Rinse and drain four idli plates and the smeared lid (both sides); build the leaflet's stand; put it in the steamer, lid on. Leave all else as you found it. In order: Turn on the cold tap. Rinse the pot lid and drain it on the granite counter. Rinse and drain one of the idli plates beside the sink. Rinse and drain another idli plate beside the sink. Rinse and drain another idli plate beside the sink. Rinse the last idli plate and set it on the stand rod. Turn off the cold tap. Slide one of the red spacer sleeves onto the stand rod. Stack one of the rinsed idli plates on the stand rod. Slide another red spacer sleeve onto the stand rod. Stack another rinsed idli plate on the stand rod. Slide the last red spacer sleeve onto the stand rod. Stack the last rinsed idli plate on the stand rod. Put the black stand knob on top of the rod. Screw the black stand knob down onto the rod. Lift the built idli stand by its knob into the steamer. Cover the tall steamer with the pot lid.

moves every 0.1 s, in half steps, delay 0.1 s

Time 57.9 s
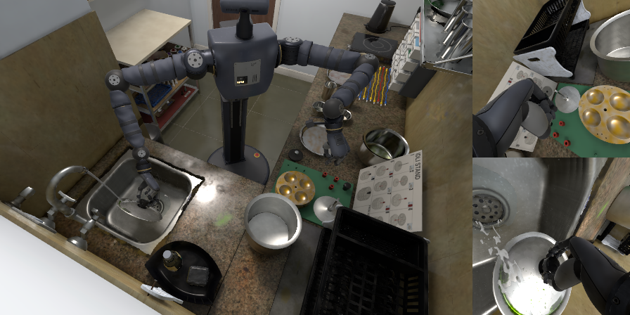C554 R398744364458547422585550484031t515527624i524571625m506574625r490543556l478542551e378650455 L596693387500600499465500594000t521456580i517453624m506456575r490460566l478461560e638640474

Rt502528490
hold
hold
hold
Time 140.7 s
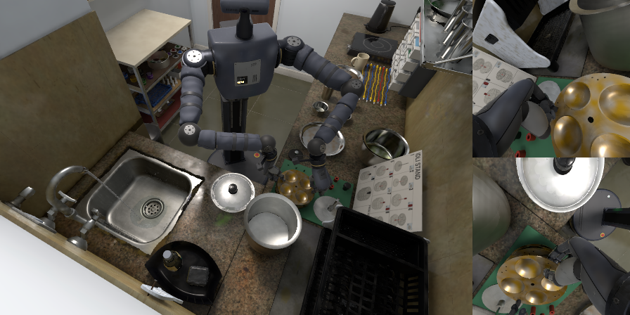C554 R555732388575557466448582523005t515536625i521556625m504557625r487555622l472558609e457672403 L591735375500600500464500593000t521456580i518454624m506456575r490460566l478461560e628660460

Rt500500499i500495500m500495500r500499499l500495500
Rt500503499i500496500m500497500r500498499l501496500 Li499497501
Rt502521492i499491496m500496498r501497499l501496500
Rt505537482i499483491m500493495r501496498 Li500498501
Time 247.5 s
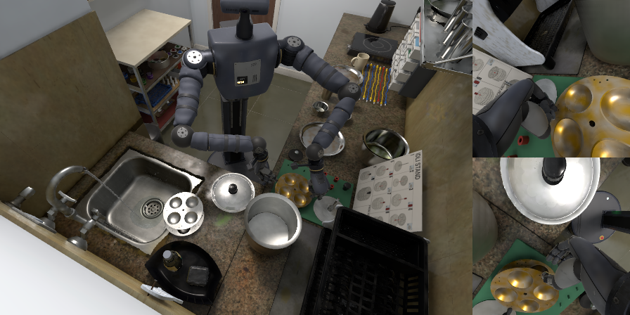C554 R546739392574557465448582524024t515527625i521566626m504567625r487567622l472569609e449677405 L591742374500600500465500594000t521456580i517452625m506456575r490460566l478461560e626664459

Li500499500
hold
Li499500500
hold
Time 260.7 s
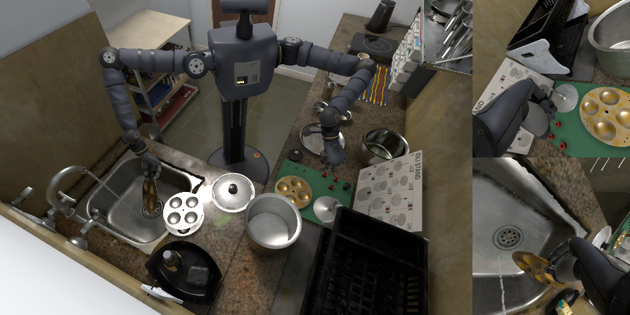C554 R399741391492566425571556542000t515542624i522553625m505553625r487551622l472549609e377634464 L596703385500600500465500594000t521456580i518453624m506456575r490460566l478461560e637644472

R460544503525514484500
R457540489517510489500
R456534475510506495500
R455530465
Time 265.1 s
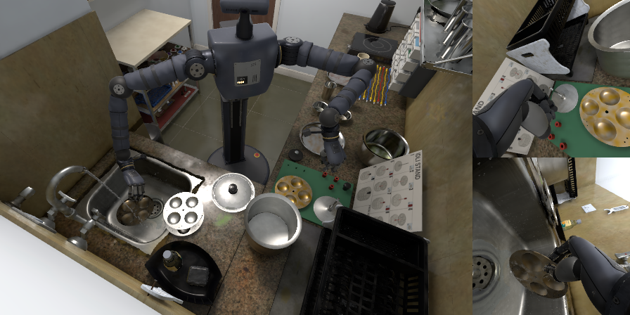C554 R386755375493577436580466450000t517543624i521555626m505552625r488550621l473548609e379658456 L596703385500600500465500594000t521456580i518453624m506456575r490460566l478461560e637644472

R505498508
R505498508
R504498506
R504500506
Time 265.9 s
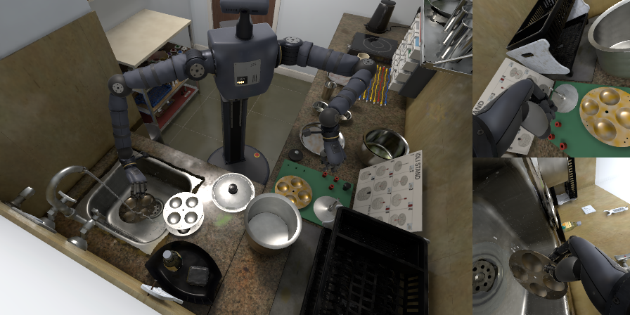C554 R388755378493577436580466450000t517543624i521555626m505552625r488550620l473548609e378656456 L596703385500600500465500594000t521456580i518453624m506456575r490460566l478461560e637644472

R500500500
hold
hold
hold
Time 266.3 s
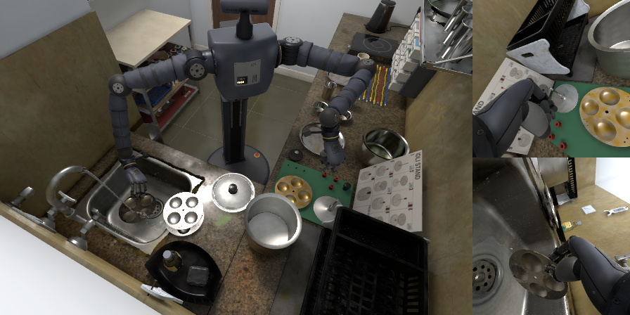C554 R388755378493577436580466450000t517543624i521555626m505552625r488550620l473548609e378657456 L596703385500600500465500594000t521456580i518453624m506456575r490460566l478461560e637644472

hold
hold
hold
Rt504542473i498471485r500498499l501500500
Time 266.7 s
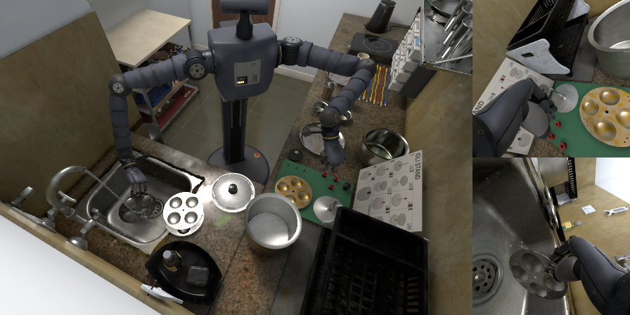C554 R388755377493577436580466450000t517543624i521555626m505552625r488550620l473548609e378657456 L596703385500600500465500594000t521456580i518453624m506456575r490460566l478461560e637644472

hold
hold
hold
hold
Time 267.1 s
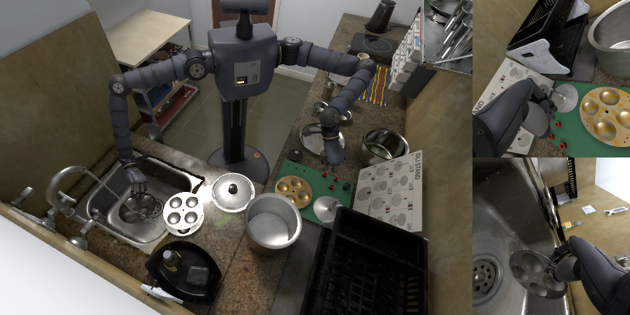C554 R388755377493577436580466450000t517543624i521555626m505552625r487550621l473548609e378657456 L596703385500600500465500594000t521456580i518453624m506456575r490460566l478461560e637644472

hold
hold
hold
hold
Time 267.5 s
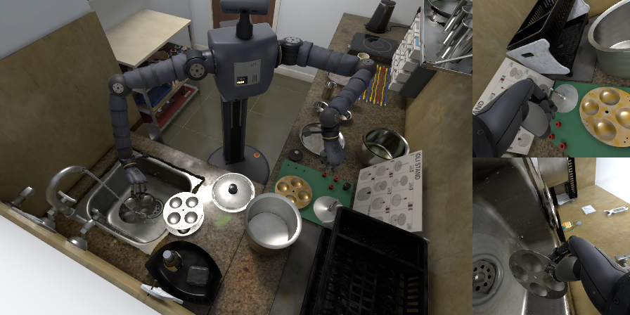C554 R388755377493577436580466450000t517543624i521555626m505552625r487550621l473548609e378657456 L596703385500600500465500594000t521456580i518453624m506456575r490460566l478461560e637644472

hold
hold
hold
hold
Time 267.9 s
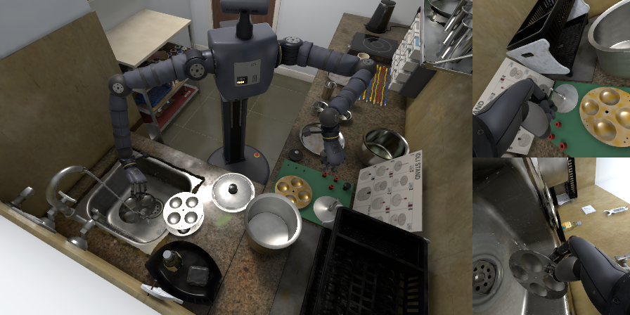C554 R388755377493577436580466450000t517543624i521555626m505552625r487550621l473548609e378657456 L596703385500600500465500594000t521456580i518453624m506456575r490460566l478461560e637644472

Rt503542474l499500500
hold
hold
hold
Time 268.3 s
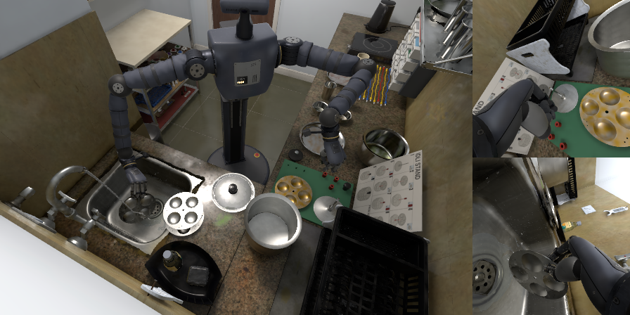C554 R388755377493577436580466450000t517543624i521555626m505552625r487550621l472548609e378657456 L596703385500600500465500594000t521456580i518453624m506456575r490460566l478461560e637644472

hold
hold
hold
hold
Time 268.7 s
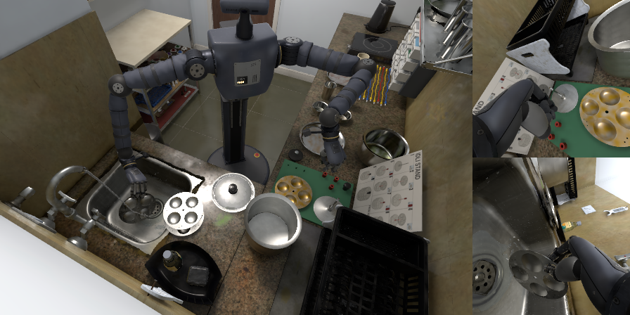C554 R388755377493577436580466450000t517543624i521555626m505552625r487550621l472548609e378657456 L596703385500600500465500594000t521456580i518453624m506456575r490460566l478461560e637644472

R526496500501488510500
R552492498501476520500
R564490495502470524500
R560490498502472524500
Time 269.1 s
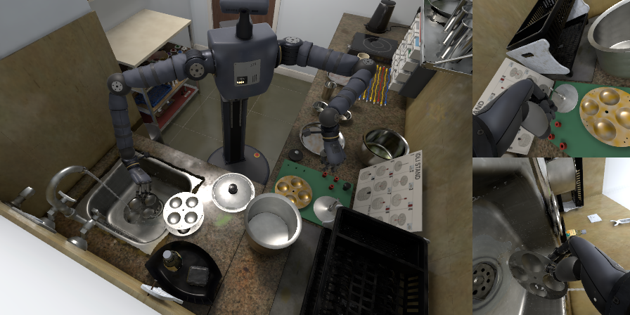C554 R397754377493577436589476462000t517543624i521555626m505552625r487550621l472548609e378654456 L596703385500600500465500594000t521456580i518453624m506456575r490460566l478461560e637644472

R542490501501478520500
R525492506501484514500
R511492509501488508500
R505492510500490506500
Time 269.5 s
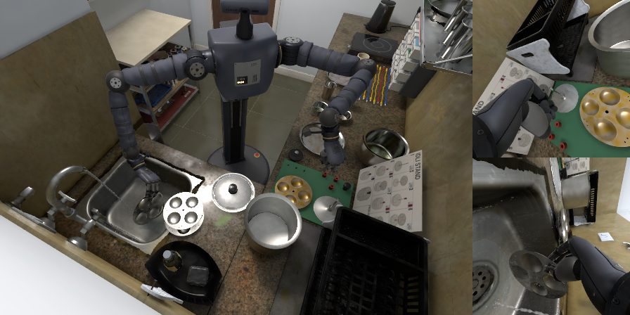C554 R403752378493576436596487474000t517543624i521555626m505552625r487550621l472548609e378651456 L596703385500600500465500594000t521456580i518453624m506456575r490460566l478461560e637644472

R503490512500492506500
R505490512500492506500
R503492512501492508500
R503492510499490508500
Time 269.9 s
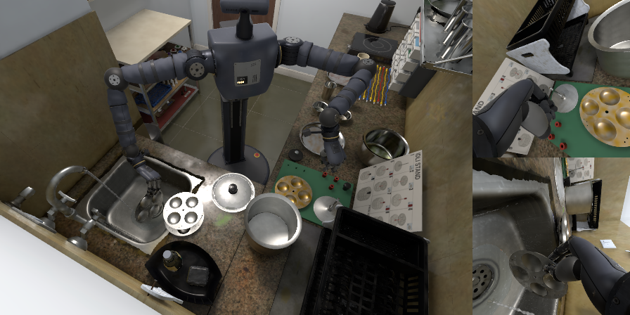C554 R404750380493576436598492480000t517543624i521555626m505552625r487550621l472548609e378648457 L596703385500600500465500594000t521456580i518453624m506456575r490460566l478461560e637644472

R503492510493488513500
R503494508487484517500
R504494506481480519500
R504494504477480522500
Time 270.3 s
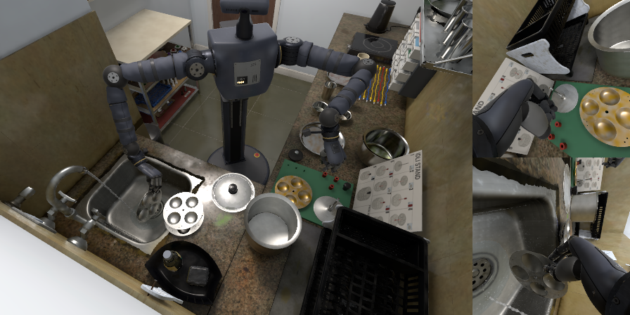C554 R404749381492570429600502491000t517543624i521555626m505552625r487550621l472548609e378646457 L596703385500600500465500594000t521456580i518453624m506456575r490460566l478461560e637644472

R504494504475480522500
R502494504477478522500t502542473i497471484r501499500l501500500
R502494502478478524500
R504492502478480524500
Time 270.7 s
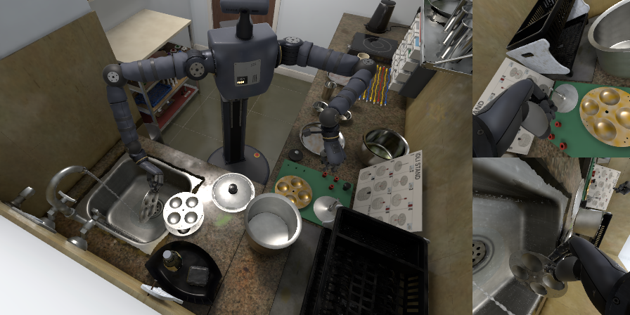C554 R405747382494555417598519505000t516543624i522554626m505552625r488551621l472549609e377645458 L596703385500600500465500594000t521456580i518453624m506456575r490460566l478461560e637644472

R504492502477480522500
R504490500477478522500r500497499
R504488498478478524500
R504486498476480524500
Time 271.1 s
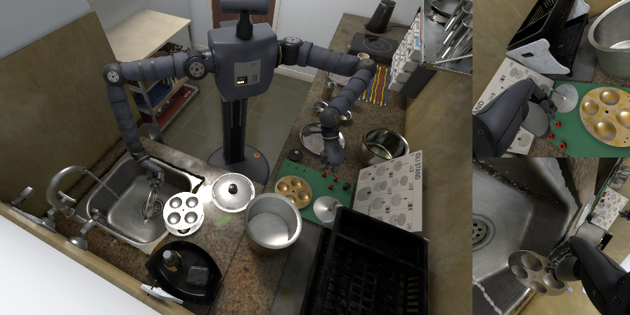C554 R406745381500540409592536516000t516543624i522554626m505553625r488551622l472549609e377645458 L596703385500600500465500594000t521456580i518453624m506456575r490460566l478461560e637644472

R506486496476480524500
R508484495477480522500r501496498
R508482493477480522500
R507482491478478524500
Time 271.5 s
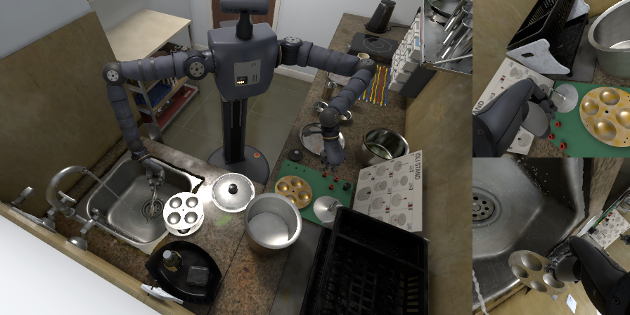C554 R408741380508525403581554521000t516543624i522554626m505552625r488551621l472549609e377644458 L596703385500600500465500594000t521456580i518453624m506456575r490460566l478461560e637644472

R511482491478478524500
R511480489478480524500
R513480489478480524500
R515480487478480524500
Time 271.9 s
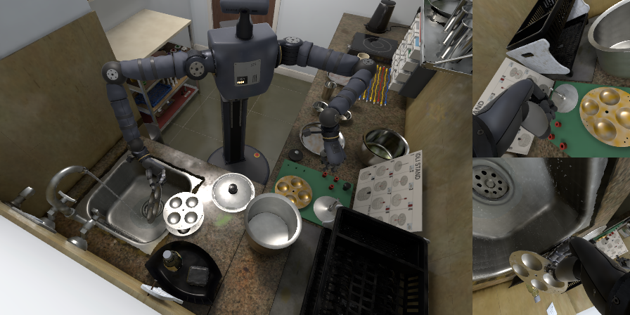C554 R411736378520511403567571522000t516543624i522554626m505552625r488551621l472549609e377643458 L596703385500600500465500594000t521456580i518453624m506456575r490460566l478461560e637644472

R517480487478480524500
R517480487478480524500
R517480489478480524500
R519482489478480524500
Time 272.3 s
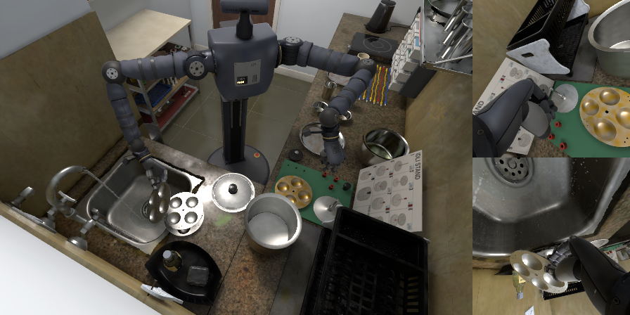C554 R415732375534500406550585518000t516543624i522554626m505552625r488551621l473549609e377643459 L596703385500600500465500594000t521456580i518453624m506456575r490460566l478461560e637644472

R519484487478480524500
R521486486478480524500
R519488489480480524500
R519490491480480524500
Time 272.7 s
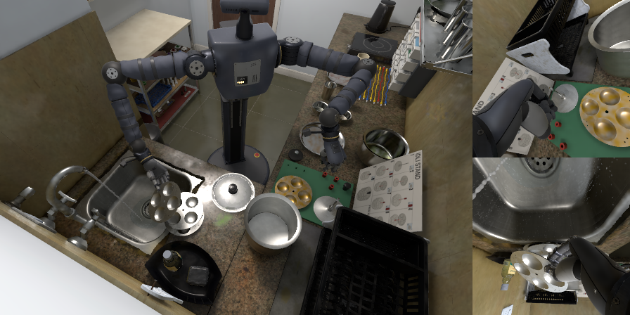C554 R420729372548493412531594510000t516543624i522554626m505552625r488551621l473549609e377643458 L596703385500600500465500594000t521456580i518453624m506456575r490460566l478461560e637644472

R517492491480480526500
R517494491482480525500
R513494491482480525500
R510496493482480525500
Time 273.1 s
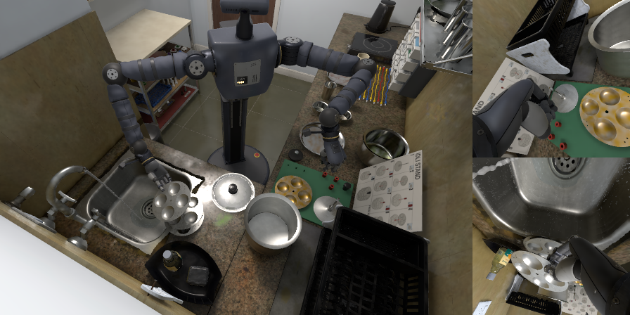C554 R424727371562492422512599499000t516542624i522554626m505552625r488551621l473549609e377645458 L596703385500600500465500594000t521456580i518453624m506456575r490460566l478461560e637644472

R508500493482482527500
R508506495482484527500
R506532498485486519500
R504554498491492511500
